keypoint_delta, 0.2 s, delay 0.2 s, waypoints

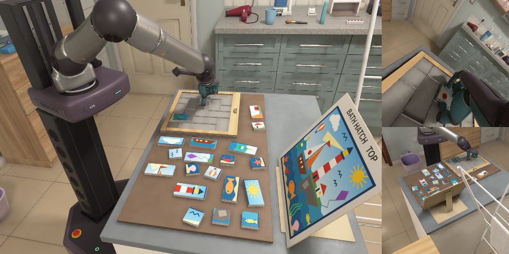R 29 559 956, 0 100 0, 19 0 98, 23, tips 16 21 107, 17 72 108, 6 45 62, -10 43 56, -22 42 51. Camera 579, -3 58 81, 100 5 0

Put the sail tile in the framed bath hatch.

R500499500504500514498500484t500503499i500497499m500499501r500500500l501499501
